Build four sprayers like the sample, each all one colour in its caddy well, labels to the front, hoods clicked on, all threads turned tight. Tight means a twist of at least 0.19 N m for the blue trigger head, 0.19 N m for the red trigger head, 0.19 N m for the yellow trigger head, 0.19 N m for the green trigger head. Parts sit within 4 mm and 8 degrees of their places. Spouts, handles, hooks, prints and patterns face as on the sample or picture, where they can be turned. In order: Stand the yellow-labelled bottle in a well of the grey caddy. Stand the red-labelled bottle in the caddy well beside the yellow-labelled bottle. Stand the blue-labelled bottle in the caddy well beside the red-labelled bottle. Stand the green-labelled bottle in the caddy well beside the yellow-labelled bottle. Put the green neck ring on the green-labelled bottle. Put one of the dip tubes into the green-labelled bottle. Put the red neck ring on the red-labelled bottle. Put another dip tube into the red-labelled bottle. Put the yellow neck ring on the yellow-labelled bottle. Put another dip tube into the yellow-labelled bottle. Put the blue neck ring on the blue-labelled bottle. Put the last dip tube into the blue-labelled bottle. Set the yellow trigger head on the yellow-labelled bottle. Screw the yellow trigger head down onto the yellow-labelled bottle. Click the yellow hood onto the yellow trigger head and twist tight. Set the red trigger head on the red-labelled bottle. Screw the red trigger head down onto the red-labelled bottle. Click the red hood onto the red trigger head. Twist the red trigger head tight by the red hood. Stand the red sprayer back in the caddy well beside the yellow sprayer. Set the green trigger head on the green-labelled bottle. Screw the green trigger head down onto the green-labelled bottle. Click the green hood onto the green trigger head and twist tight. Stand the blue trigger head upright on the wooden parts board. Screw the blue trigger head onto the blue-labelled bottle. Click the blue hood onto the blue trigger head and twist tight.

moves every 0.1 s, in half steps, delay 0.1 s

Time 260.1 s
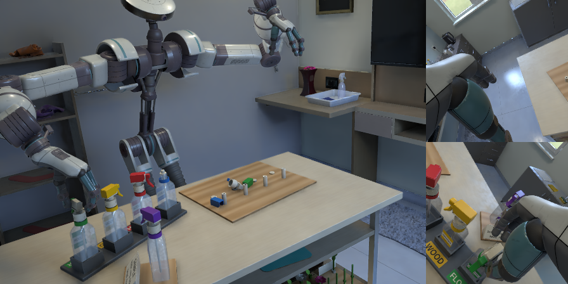C518 R394611492501600499595499470053t521521653i534594655m509594655e309547590 L572546692500600500433500574119t521514652i530370654m506370654e570558803

R500490502
R490480496
R490474494
R494472492
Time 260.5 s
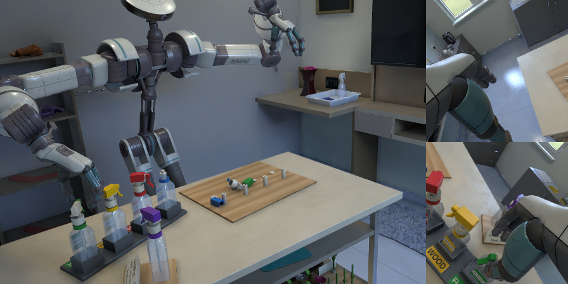C518 R396609493501600500595499470053t521521653i534594655m509594655e308547591 L572546692500600500433500574119t521514652i530370654m506370654e570558803

R498478490
R500488494
hold
hold
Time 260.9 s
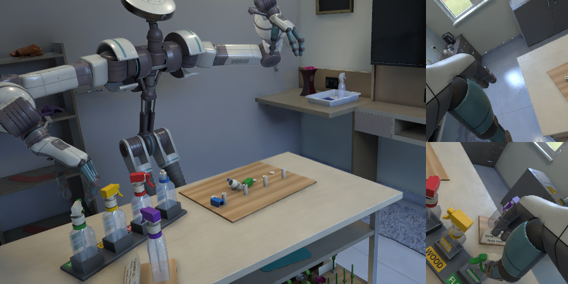C518 R395604492501600500595499470053t521521653i534594655m509594655e309547590 L572546692500600500433500574119t521514652i530370654m506370654e570558803

R514482510500502500500t500501500i500499500m500499500
R529466525498504500500t500504500i500496500m500496500
R555462547498508500500t501507499i500496499m500497499
R574472568500510500500t500501500i500498500m500499500
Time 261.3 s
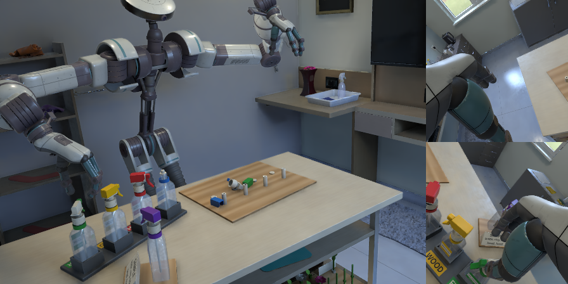C518 R397601494501600499595499469050t521522653i534592655m509593655e308546591 L572546692500600500433500574119t521514652i530370654m506370654e570558803

R590482582500512500500t500501500i500499500m500499500
R598492586500514500500t500507499i500496499m500496499
R602502589500514500500t500500501i501500500m500499500
R602510589500514498500t500499500i500501500e514498486
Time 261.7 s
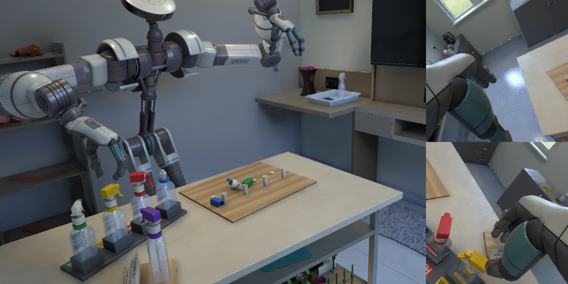C518 R415597510500600499592499460042t521527653i534589654m509590654e306545592 L572546692500600500433500574119t521514652i530370654m506370654e570558803

R600516589502514498500
R606516593500514498500t500499500
R606522593500514500500
R600528589502514500500
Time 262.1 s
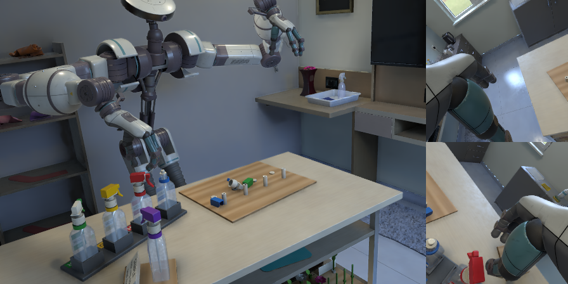C518 R436600528501600499587499451044t521526653i534590654m509590654e311546589 L572546692500600500433500574119t521514652i530370654m506370654e570559802

R600530589502514498500
R598532586500514498500e565516462
R598532586500514498500e577514458
R598534586500514500500
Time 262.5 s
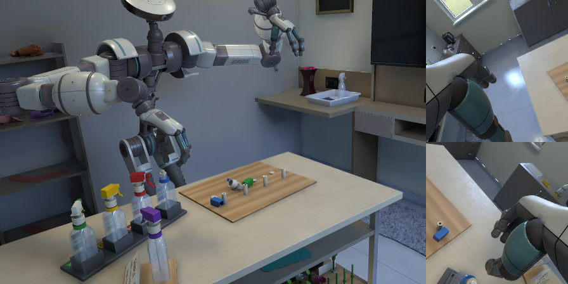C518 R457606547500600500582500442044t521526653i534590654m509590654e322550581 L572546692500600500433500574119t521514652i530370654m506370654e570559802

R598542586500514500500
R598540584500514500500
R596546584500512500500
R594548582500512500500e619538471
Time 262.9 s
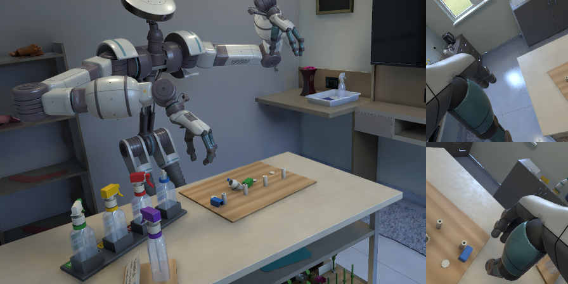C518 R478614565500600500575500434044t521526653i534590654m509590654e342556573 L572546692500600500433500574119t521514652i530370654m506370654e570559802

R594554582500512500500e623540479
R592556582498512500500e626546487
R590566580498512500500e626556497
R584572576500512500500e620560505
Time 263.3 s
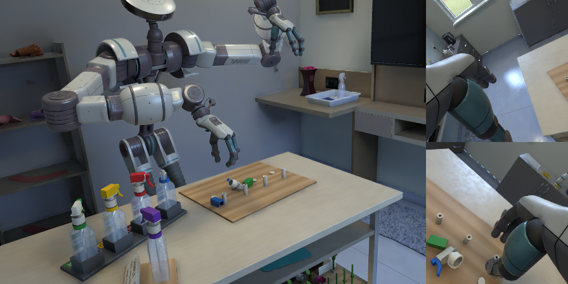C518 R497625582500600500569500428044t521526653i534590654m509590654e368565568 L572546692500600500433500574119t521514652i530370654m506370654e570558803

R574574566500510498500e606556513
R561574554498508498500e586552516
R541566537498506500500
R523550523
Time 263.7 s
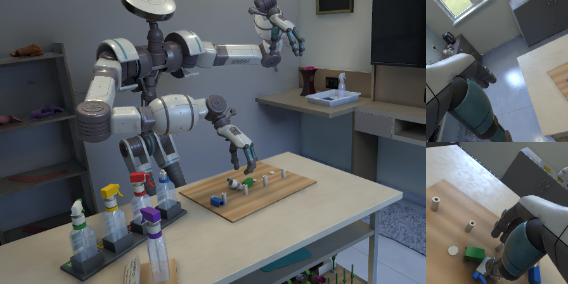C518 R513641596500600500563500422044t521526653i534590654m509590654e391577570 L572546692500600500433500574119t521514652i530370654m506370654e570559802

R510530508
R502512502
hold
hold
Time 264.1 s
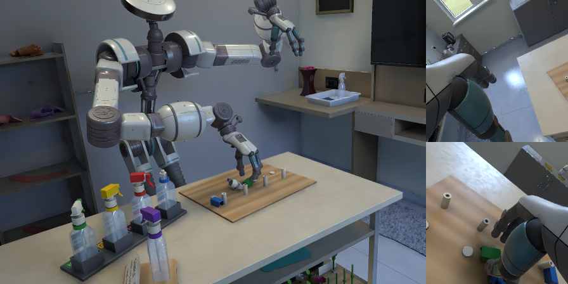C518 R517647599500600499562500422044t521526653i534590654m509590654e395581572 L572546692500600500433500574119t521514652i530370654m506370654e570559803

R500512500502502498500
R500524502
R498532502502500500500
R500526502e500506502
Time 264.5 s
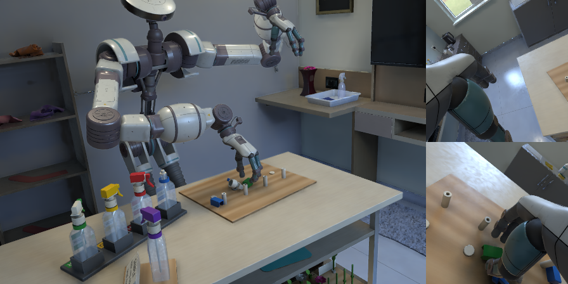C518 R516650599500600500561500421044t521526653i534590654m509590654e395583573 L572546692500600500433500574119t521514652i530370654m506370654e570559803

R500520500
R500510500
hold
R500502500
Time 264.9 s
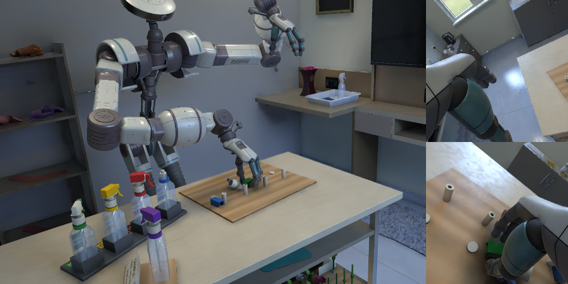C518 R516654599500600501562501421044t521526653i534590654m509590654e395584573 L572546692500600500433500574119t521514652i530370654m506370654e570559803

hold
hold
R502498500t500502500i500499500m500499500
R504498500t500505500i500496500m500495500
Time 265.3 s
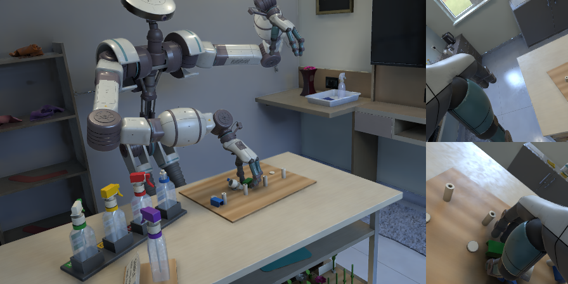C518 R516655599500600501562500421044t521526653i534590654m509590654e395584573 L572546692500600500433500574119t521514652i530370654m506370654e570559803

Rt500508500i500492500m500492500
Rt500510500i500490500m500490500
Rt500511500i500489500m500489500
Rt500504500i500496500m500497500
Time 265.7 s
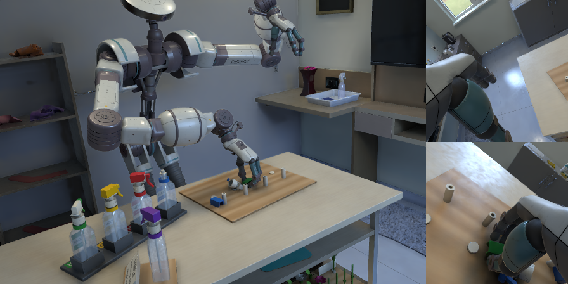C518 R517654599500600501562501421025t521535653i534580654m509581654e395584573 L572546692500600500433500574119t521514652i530370654m506370654e570559803

Rt501509497i499498499m499496498
Rt502521492i499494497m499491495
R500496500t502528489i498488495m499486493
R500474500
